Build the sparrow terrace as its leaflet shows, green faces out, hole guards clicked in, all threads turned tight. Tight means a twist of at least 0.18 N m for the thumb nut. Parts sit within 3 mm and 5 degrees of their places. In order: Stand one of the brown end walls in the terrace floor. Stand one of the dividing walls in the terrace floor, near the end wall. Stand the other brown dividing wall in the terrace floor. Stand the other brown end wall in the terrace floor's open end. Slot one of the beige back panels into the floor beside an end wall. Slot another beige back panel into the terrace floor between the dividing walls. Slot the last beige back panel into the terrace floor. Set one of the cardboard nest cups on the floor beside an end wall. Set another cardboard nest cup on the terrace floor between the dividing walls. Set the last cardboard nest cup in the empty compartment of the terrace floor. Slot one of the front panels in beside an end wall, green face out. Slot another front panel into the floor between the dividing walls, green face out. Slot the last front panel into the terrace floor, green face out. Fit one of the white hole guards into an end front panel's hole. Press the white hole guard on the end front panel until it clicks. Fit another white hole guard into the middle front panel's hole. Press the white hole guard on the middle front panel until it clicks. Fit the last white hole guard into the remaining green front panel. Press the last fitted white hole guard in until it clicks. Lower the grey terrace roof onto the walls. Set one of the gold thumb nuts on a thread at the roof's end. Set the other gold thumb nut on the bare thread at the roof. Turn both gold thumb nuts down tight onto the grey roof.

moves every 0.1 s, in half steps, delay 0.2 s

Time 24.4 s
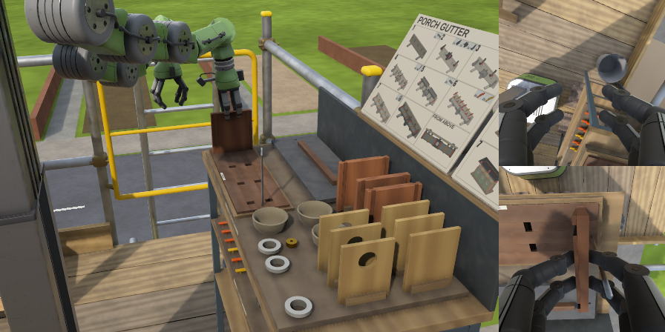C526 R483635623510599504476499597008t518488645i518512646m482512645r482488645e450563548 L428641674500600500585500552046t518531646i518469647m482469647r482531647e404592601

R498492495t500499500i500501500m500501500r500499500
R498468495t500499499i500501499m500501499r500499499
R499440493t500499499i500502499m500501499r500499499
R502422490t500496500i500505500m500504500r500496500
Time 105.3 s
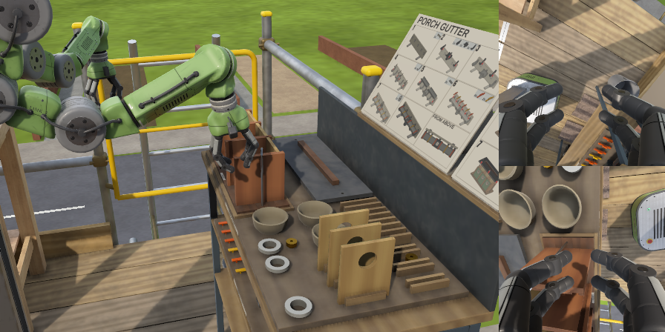C526 R491632522516598512404518480021t518481646i518519647m482519646r482481646e412591488 L369641679500600500575500566046t518531646i518469647m482469647r482531647e358593604

R523586464493508486500
R520568484496504490500
R512538496
hold
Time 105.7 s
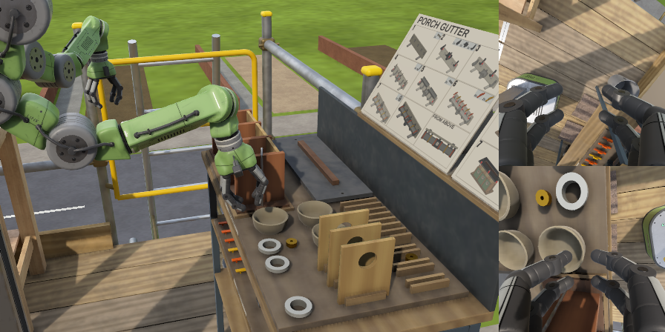C526 R496651510525597505405526486021t518481646i518519647m482519646r482481646e408599485 L369640679500600500575500566046t518531646i518469647m482469647r482531647e358593604

hold
hold
hold
hold
R501502498
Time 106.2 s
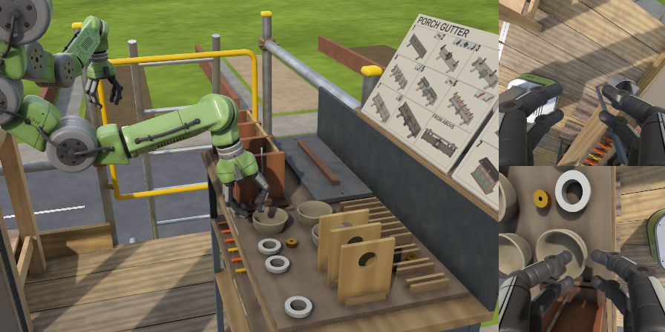C526 R497654511527596504405528485021t518481646i518519647m482519646r482481646e407601485 L369641679500600500575500566046t518531646i518469647m482469647r482531647e358593604

R503504499
hold
R501500498
hold
hold
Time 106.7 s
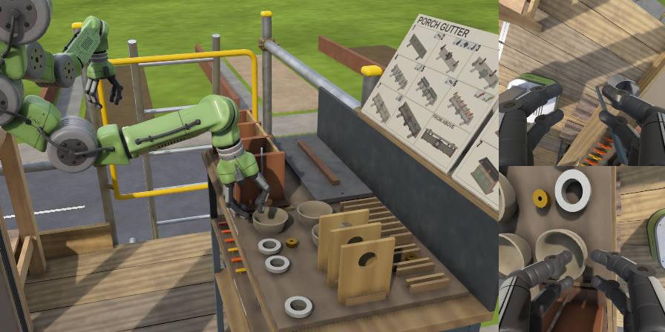C526 R498654511527596504405527485021t518481646i518519647m482519646r482481646e408601485 L369641679500600500575500566046t518531646i518469647m482469647r482531647e358593604

R505518498
R512538498t500502500i500497500m500498500r500502500
R514544497t500504500i500494500m500495500r500505500
R512538496t500504500
R508522497t500504500i500494499m500495500r500505500
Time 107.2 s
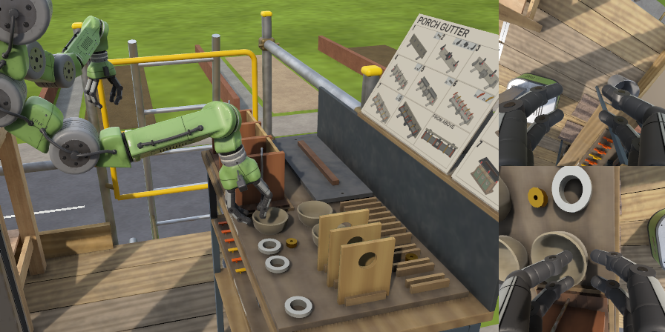C526 R500660511527596504405527485018t518483646i518517647m482518646r482483646e409602485 L369641679500600500575500566046t518531646i518469647m482469647r482531647e358593604

Rt500504500i500494499m500495500r500505500
R499500497t500504500i500495500m500495500r500505500
Rt500504500i500498500m500495500r500505500
Rt500499500i500501500m500495500r500501500
